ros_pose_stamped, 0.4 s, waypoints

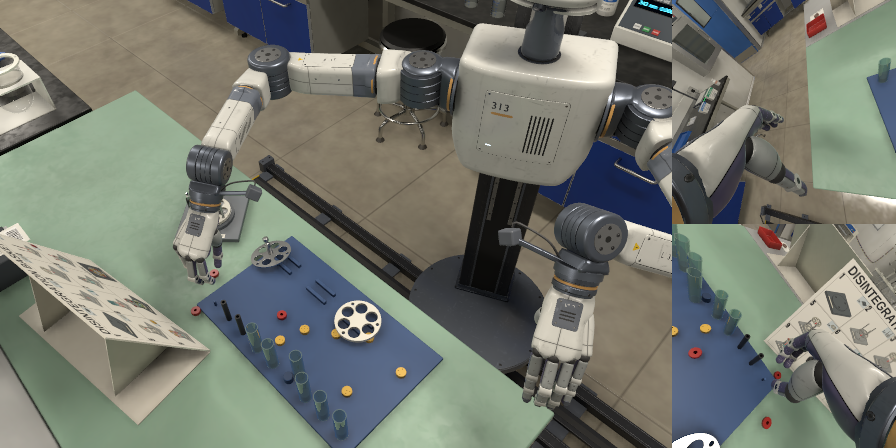R 557 -519 127, 0 1 -100, 100 -1 0, 25, tips 15 26 125, 24 67 126, 7 67 125, -10 41 66, -22 39 59. L 608 112 230, 0 0 -100, -100 0 0, 96, tips 15 12 123, 21 -106 124, 4 -106 125, -13 -107 122, -28 -104 102. Base. Camera 1084 14 1008, -61 -28 -74, -37 93 -6
right_pose: {position: {x: 0.5566, y: -0.5193, z: 0.1269}, orientation: {x: -0.709, y: -0.705, z: -0.003, w: 0.003}}
right_gripper: {position: 0.0253}
right_thumb: {thumb_x: 0.0148, thumb_y: 0.0263, thumb_z: 0.1248}
right_index: {index_x: 0.0240, index_y: 0.0665, index_z: 0.1257}
right_middle: {middle_x: 0.0067, middle_y: 0.0667, middle_z: 0.1251}
right_ring: {ring_x: -0.0099, ring_y: 0.0407, ring_z: 0.0658}
right_little: {little_x: -0.0217, little_y: 0.0392, little_z: 0.0593}
left_pose: {position: {x: 0.6084, y: 0.1120, z: 0.2299}, orientation: {x: 0.708, y: -0.707, z: -0.001, w: 0.000}}
left_gripper: {position: 0.0960}
left_thumb: {thumb_x: 0.0151, thumb_y: 0.0120, thumb_z: 0.1231}
left_index: {index_x: 0.0211, index_y: -0.1057, index_z: 0.1242}
left_middle: {middle_x: 0.0040, middle_y: -0.1062, middle_z: 0.1253}
left_ring: {ring_x: -0.0125, ring_y: -0.1069, ring_z: 0.1215}
left_little: {little_x: -0.0281, little_y: -0.1044, little_z: 0.1022}
base: {forward: 0.0000, left: 0.0000, turn_left: 0.000}

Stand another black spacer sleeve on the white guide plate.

right_pose: {position: {x: 0.5891, y: -0.4878, z: 0.0984}, orientation: {x: -0.709, y: -0.705, z: -0.001, w: 0.000}}
right_gripper: {position: 0.0258}
right_thumb: {thumb_x: 0.0148, thumb_y: 0.0262, thumb_z: 0.1248}
right_middle: {middle_x: 0.0067, middle_y: 0.0675, middle_z: 0.1252}
right_little: {little_x: -0.0215, little_y: 0.0393, little_z: 0.0593}
left_pose: {position: {x: 0.6083, y: 0.1120, z: 0.2299}, orientation: {x: 0.707, y: -0.707, z: 0.000, w: 0.000}}
